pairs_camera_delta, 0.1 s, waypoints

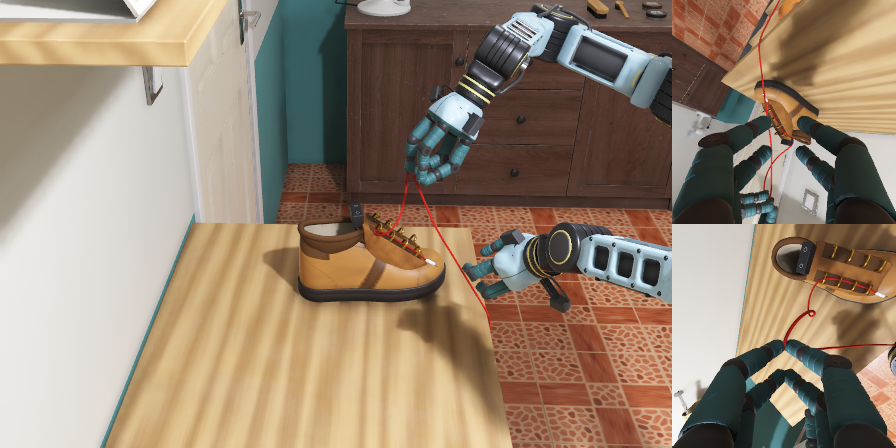R 135 -85 1266, -55 81 20, 74 35 57, 0, tips 18 -7 133, 19 9 132, -19 6 132, -19 -4 132. L 233 70 1231, -39 17 90, -71 56 -41, 26, tips 19 21 131, 19 -21 131, -19 -21 131, -19 21 131. Base. Camera 875, 0 -86 -51

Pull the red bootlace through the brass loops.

R: position x=-56 y=-2 z=-9 rotation rx=-3.8 ry=+4.8 rz=+6.9 grip=+1 thumb thumb_x=+0 thumb_y=+20 thumb_z=-10 index index_x=+0 index_y=-27 index_z=-15 middle middle_x=+0 middle_y=-23 middle_z=-14 ring ring_x=+0 ring_y=+25 ring_z=-15 | L: position x=+22 y=+9 z=+70 rotation rx=+2.4 ry=+5.3 rz=-8.5 grip=-1 thumb thumb_x=+0 thumb_y=+0 thumb_z=+0 index index_x=+0 index_y=-1 index_z=+0 middle middle_x=+0 middle_y=-1 middle_z=+0 ring ring_x=+0 ring_y=+0 ring_z=+0 | base forward=+0 left=+0 turn_left=+0.0
